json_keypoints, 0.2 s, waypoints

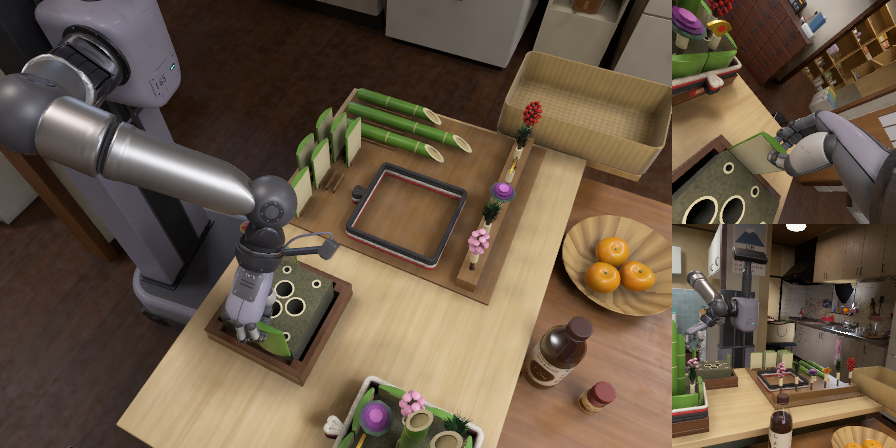R 494 -397 160, -1 -2 -100, -10 -99 2, 6, tips 13 29 104, 20 49 105, 5 48 105, -9 35 47. Base. Camera 720 -624 851, -22 52 -83, 94 33 -4
{"arm": {"points": [494.7, -394.8, 280.1, 494.9, -384.0, 159.8, 492.3, -410.2, 160.4], "thumb": [13.0, 29.4, 103.7], "index": [20.3, 48.6, 104.7], "middle": [4.5, 48.0, 105.0], "ring": [-8.7, 35.4, 47.3]}, "base": [0.0, 0.0, 0.000]}

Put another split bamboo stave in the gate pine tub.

{"arm": {"points": [493.0, -392.9, 268.6, 493.2, -385.0, 148.4, 491.0, -404.9, 148.8], "thumb": [14.0, 41.9, 99.4], "index": [18.9, 41.5, 102.2], "middle": [5.2, 41.0, 100.9], "ring": [-8.7, 35.4, 47.2]}, "base": [-0.2, 0.4, 0.000]}
